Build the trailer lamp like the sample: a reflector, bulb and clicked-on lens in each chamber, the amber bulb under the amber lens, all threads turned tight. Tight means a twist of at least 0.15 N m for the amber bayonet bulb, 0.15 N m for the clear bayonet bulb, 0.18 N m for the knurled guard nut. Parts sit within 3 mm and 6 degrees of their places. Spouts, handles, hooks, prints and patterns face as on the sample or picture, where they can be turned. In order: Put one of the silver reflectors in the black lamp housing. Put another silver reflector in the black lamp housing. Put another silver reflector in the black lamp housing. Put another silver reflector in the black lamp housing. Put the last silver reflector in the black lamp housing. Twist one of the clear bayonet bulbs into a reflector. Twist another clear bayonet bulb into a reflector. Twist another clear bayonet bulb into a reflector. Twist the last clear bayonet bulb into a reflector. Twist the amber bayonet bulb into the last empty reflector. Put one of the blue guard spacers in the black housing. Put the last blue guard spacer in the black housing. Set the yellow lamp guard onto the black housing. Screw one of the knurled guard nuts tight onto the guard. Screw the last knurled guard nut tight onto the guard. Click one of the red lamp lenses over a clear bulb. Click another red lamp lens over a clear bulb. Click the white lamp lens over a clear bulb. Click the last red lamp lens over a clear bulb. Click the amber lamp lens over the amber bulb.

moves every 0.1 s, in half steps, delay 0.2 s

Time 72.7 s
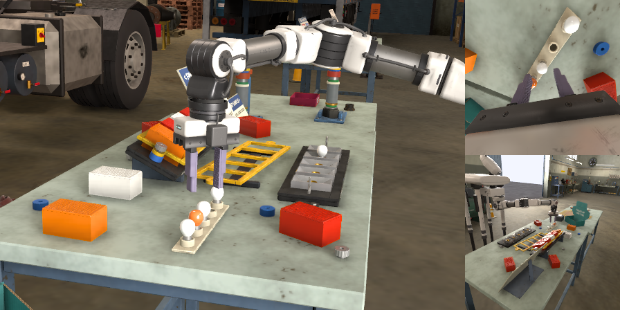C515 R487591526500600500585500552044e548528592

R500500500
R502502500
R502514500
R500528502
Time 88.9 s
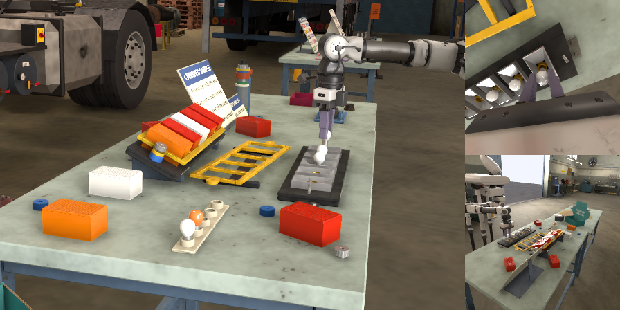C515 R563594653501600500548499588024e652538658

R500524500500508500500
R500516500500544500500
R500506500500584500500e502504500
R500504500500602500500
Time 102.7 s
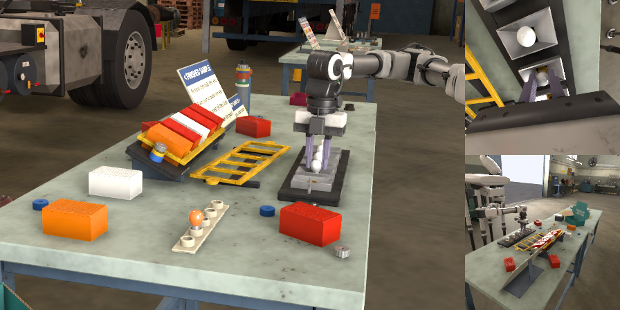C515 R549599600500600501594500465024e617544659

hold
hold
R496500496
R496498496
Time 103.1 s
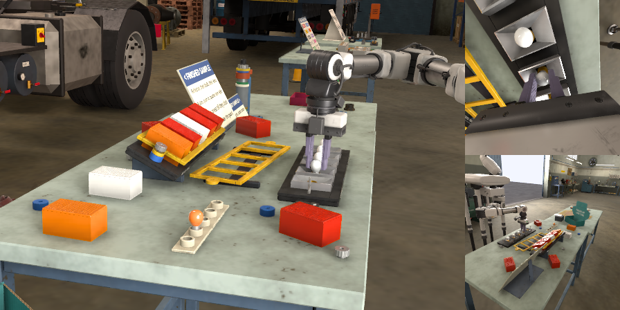C515 R549599600500600501593500462024e617544659

hold
R496496496
hold
hold
R496496496498502500513
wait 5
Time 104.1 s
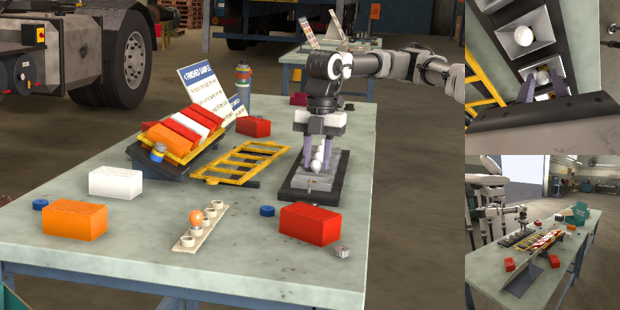C515 R549599599500600501593500462037e616544658

hold
hold
R500482500
R496466498500498500507
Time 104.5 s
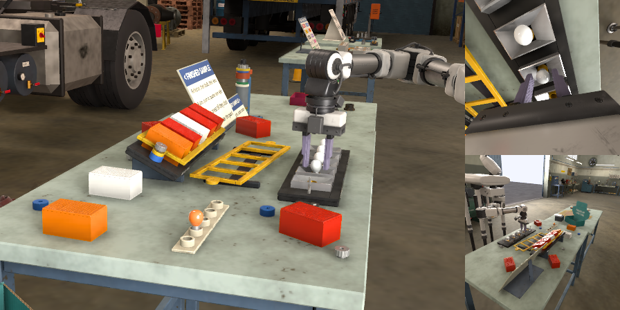C515 R549599599500600500592500462037e616544658

R484462480500492500500
R471470458500484500500
R455482438500474500500
R442494425500468500500e401496464
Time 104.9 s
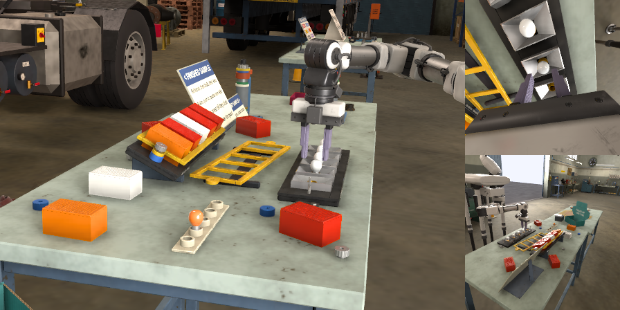C515 R547592596500600500594500465043e614540658

R439500418500468500500e396504456
R439500418500468502500
R441500419500468502500
R441500419500468500500
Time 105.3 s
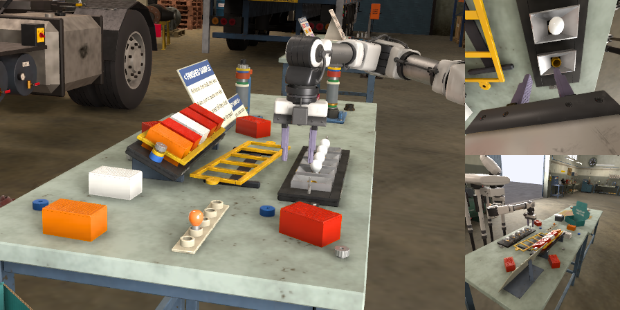C515 R534591580501600501599499488044e594539650

R439500418498468500500
R439500418498468502500
R439498418500468502500
R439498418500466502500
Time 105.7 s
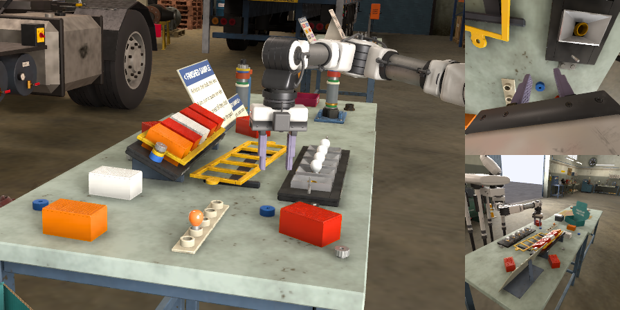C515 R521591563501600500599499512044e574538637

R439500418500466502500
R441500421500468502500e445508419
R441500421500468502500
R439500418498468500500
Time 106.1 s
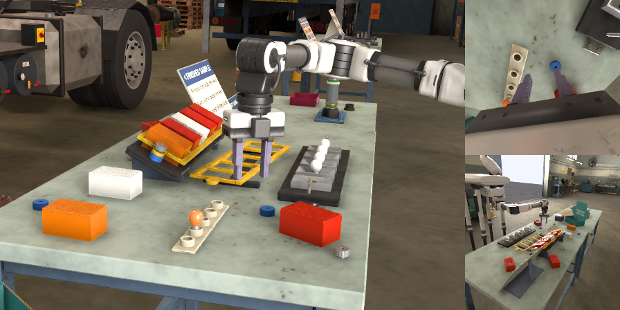C515 R509591547500600500594499534044e560538621

R439498418498468502500
R441498421500468502500
R444500427500470502500
R451500436500474502500
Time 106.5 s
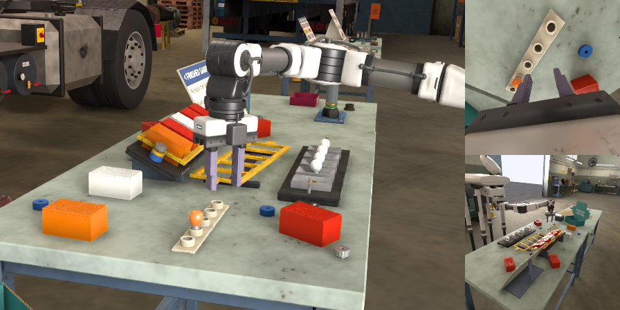C515 R496591530501600500583499556044e549539601

R463500453500482502500
R475498471500488502500
R487500488
R496500498
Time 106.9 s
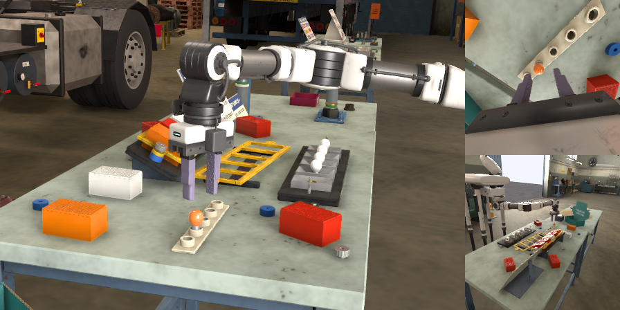C515 R486591516501600501571499571044e545538583

hold
hold
hold
R500514500
R500530500498500500500
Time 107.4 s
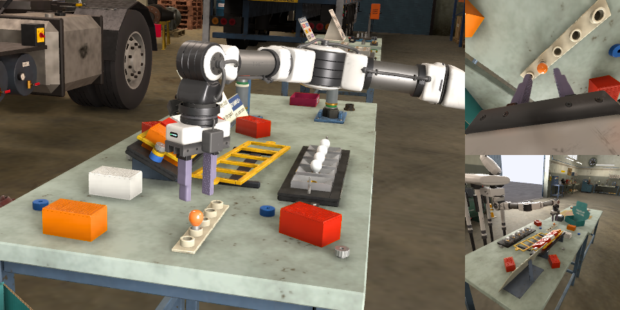C515 R484591514500600500569500572044e544538580

R500538500
R500538500
R500534500
R500528500
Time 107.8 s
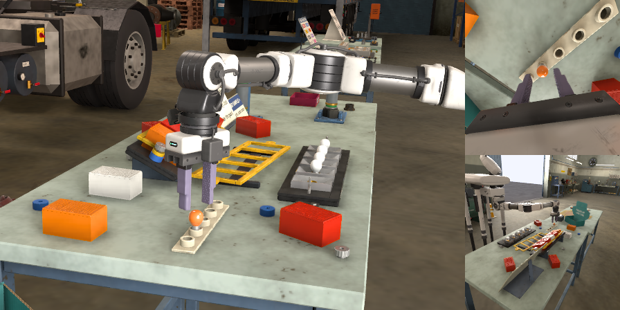C515 R484595514500600500569500572044e544541581

R500518500
hold
hold
R500498500500500500477
